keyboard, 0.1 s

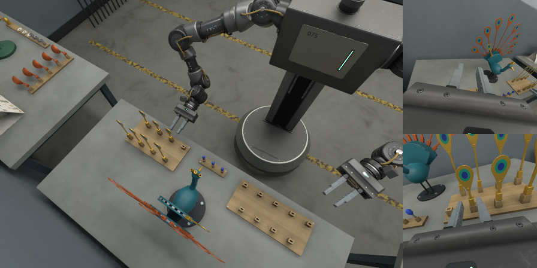R -161 968 496, -54 21 -82, -84 -1 55, 30. L 357 684 120, -83 20 -53, -54 0 84, 30. Base. Camera 1031, -3 90 44, 100 4 0

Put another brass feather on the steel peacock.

R> a7 f3 s9
